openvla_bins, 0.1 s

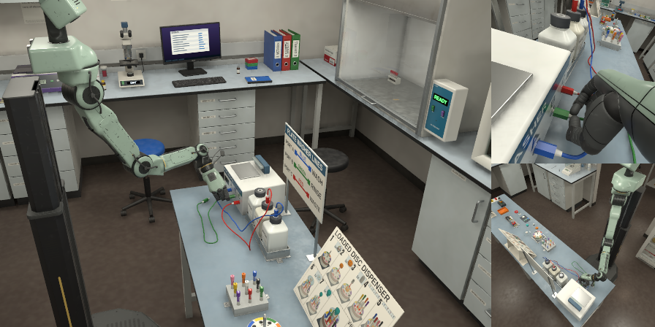R -88 169 2182, 36 76 54, 27 46 -84, 0, tips 19 45 129, 25 63 132, 9 54 76, -13 52 67. Base. Camera 1208, 1 -89 -46

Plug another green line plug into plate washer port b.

129 128 128 128 128 128 0 128 128 128 128 128 128 128 128 128 128 128 128 128 128 128
